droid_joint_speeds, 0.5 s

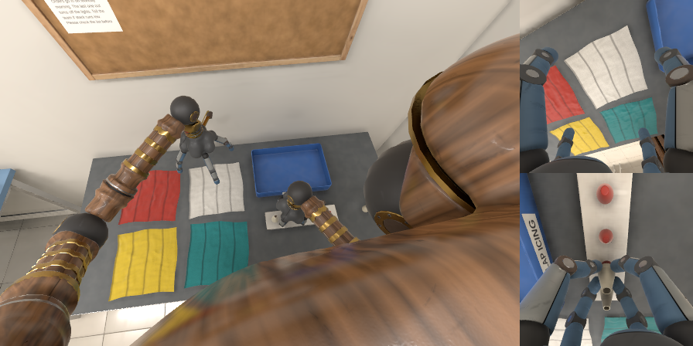R joints -18 -38 11 123 7 -86 -104, 262 -269 882, 0 -1 -100, -39 92 -1, 26, tips 0 -23 179, 24 -1 179, 0 22 179, -22 -1 179. L joints 21 42 -78 96 43 -103 155, 586 -45 1067, 0 0 -100, 0 -100 0, 195, tips 0 110 179, 110 0 179, 0 -110 179, -110 0 179. Torso joints 637. Base. Head -28 64. Camera 89 -30 1860, 39 -20 -90, -46 -89 0

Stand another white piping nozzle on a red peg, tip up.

[-0.01, 0.01, 0.01, -0.06, 0.02, 0.06, -0.03, 0.94, 0.000, 0.000, 0.000, 0.000, 0.000, 0.000, 0.000, 0.000, 0.000, 0.000, 0.000, 0.000, 0.00, 0.00, 0.00, 0.00, 0.00, 0.00, 0.00, 0.00, 0.000, 0.000, 0.000, 0.000, 0.000, 0.000, 0.000, 0.000, 0.000, 0.000, 0.000, 0.000, 0.000, 0.000, 0.000, 0.000, 0.00, 0.00]
